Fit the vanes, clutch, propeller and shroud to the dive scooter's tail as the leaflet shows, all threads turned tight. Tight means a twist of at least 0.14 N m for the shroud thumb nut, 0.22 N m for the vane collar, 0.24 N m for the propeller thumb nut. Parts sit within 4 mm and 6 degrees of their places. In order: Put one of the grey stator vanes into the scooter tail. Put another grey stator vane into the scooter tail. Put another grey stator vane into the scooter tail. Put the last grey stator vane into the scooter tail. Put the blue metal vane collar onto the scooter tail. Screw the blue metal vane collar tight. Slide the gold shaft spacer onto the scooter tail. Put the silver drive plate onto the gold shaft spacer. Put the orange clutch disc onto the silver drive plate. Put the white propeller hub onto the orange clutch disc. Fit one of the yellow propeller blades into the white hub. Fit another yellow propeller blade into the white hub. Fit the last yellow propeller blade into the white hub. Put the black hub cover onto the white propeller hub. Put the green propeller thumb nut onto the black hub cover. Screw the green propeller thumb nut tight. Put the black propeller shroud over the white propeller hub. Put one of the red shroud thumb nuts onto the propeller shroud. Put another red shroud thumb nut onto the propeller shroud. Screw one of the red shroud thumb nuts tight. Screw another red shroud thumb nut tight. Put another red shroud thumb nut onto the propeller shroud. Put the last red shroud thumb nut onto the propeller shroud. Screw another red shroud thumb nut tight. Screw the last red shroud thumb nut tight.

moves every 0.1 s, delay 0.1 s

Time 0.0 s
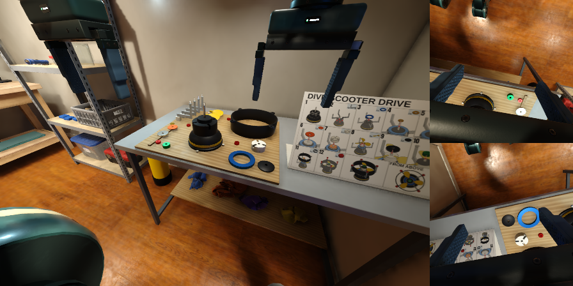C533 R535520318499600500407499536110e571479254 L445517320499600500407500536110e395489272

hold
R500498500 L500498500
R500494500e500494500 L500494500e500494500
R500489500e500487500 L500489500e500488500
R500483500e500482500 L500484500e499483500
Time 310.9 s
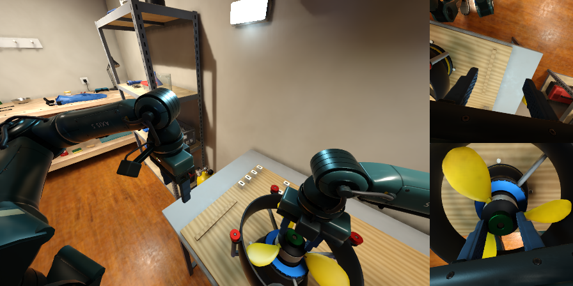C533 R548595292500600501579500439046e616541260 L476576312500600500428500569069e403540317

R504479498500500500506
R519477492
R534478484500500500513
R543481480
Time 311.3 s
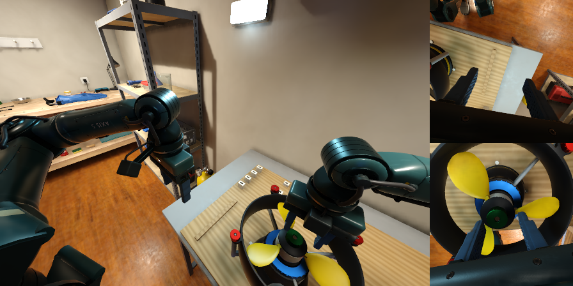C533 R552587290500600501579501439052e619538256 L476576312500600500428500569069e403540316

R546483479500500500507
R547484478
R546485478499500499504e516497446
R539487482
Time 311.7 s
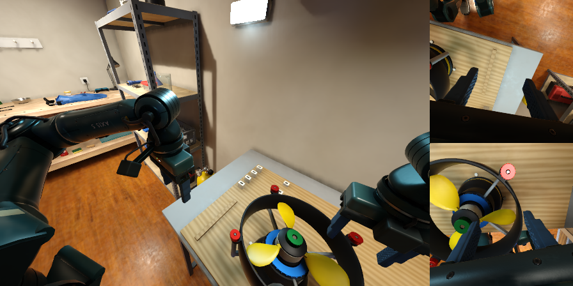C533 R571579281499600501579501439066e629537234 L476576312500600500428500569069e403540316

R530490486
R516495493
hold
hold
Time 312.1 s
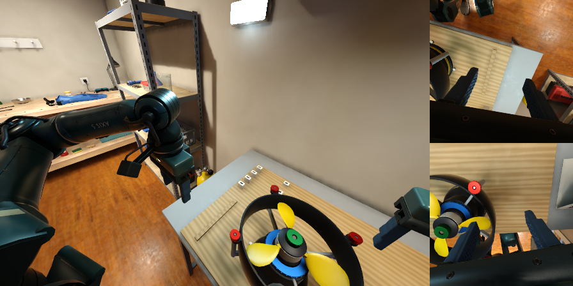C533 R584575274500600501579501439070e632537219 L476576312500600500428500569069e403540317

R500500500500500500500
hold
hold
hold
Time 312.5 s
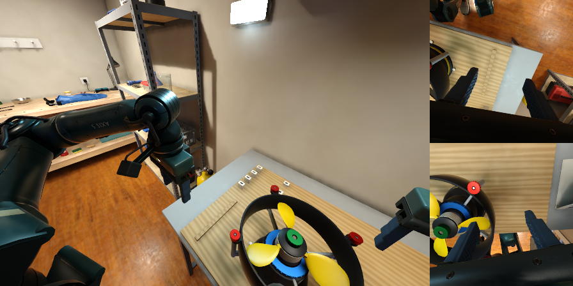C533 R584575274500600501579500439070e632537219 L476576312500600500428500569069e403540317

hold
hold
hold
hold
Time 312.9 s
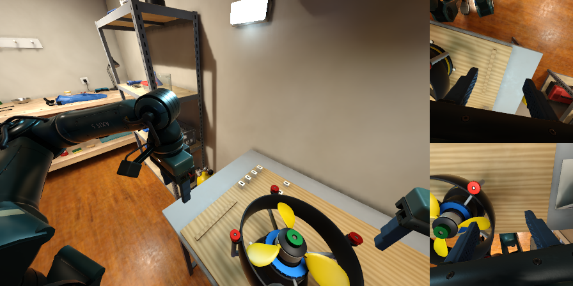C533 R584575274500600501579500439070e632537219 L476576312500600500428500569069e403540317

hold
hold
hold
hold
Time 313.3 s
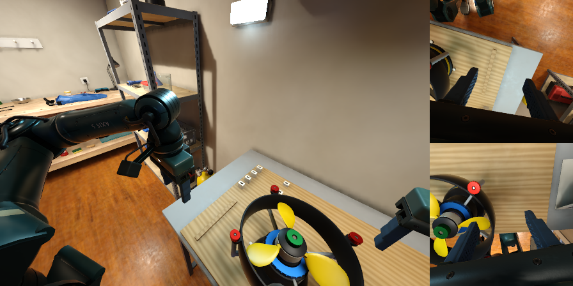C533 R584575274500600501579500439070e632537219 L476576312500600500428500569069e403540317

done
